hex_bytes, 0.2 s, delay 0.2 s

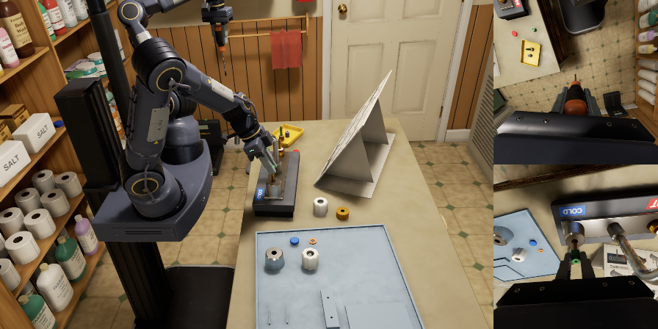R 6 708 1001, 40 91 -7, 16 0 99, 17. L -149 486 1565, 0 100 -1, -90 1 43, 29. Base. Camera 867, -6 57 82, 100 10 0

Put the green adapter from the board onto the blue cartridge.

81380482E800800800FFC800800800800800800FFD800800800
